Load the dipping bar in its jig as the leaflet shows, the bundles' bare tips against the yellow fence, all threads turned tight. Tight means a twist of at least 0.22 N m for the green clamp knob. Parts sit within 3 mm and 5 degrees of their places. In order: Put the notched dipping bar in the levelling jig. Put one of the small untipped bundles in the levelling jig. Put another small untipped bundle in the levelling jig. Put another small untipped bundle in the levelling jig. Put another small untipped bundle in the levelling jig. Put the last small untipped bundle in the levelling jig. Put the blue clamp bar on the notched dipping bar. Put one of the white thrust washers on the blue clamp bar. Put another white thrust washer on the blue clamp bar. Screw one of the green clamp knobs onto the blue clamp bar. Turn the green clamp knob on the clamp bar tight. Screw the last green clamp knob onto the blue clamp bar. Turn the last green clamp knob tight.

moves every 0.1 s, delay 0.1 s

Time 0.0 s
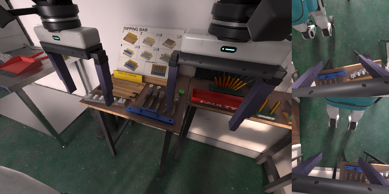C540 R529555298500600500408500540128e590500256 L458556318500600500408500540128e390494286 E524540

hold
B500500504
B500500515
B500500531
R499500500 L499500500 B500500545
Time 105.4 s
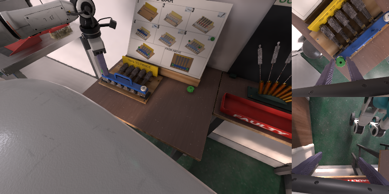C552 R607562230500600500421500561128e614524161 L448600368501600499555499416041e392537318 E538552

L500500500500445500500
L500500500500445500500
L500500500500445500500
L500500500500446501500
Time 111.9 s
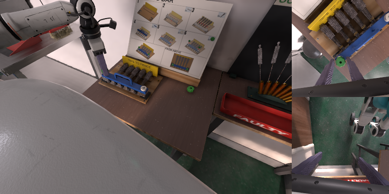C552 R607562230500600500421500561128e614524161 L447600368501600500556499417042e392538318 E538552

L500500500500445501500
L501500500500446500500
L500500500500446500500e498497500
L500500500500445500500
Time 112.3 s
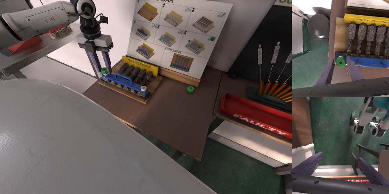C552 R607562230500600500421500561128e614524161 L448600368500600500599500485042e392538318 E538552

L500500500500445500500
L500500500500445501500
L500500500500445501500
L500500500500445500500
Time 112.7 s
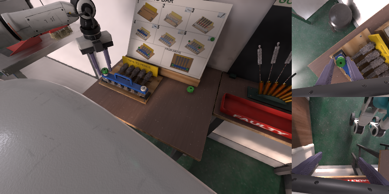C552 R607562230500600500421500561128e614524161 L448600368500600500578500563042e392538318 E538552

L500500500500445500500
L500500500500445500500
L500500500500445500500
L500500500500449500460
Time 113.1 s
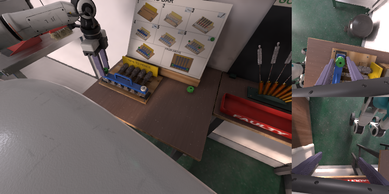C552 R607562230500600500421500561128e614524161 L448600368500600500506500600042e392538318 E538552

L500500500500469500460
L500500500499490500460
L500500500499499500461
hold
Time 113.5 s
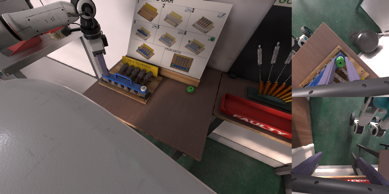C552 R607562230500600500421500561128e614524161 L448600368500600500458500591032e392538318 E538552

hold
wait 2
L499500500500523500500
L499500500500546500500
L500500500500554500500
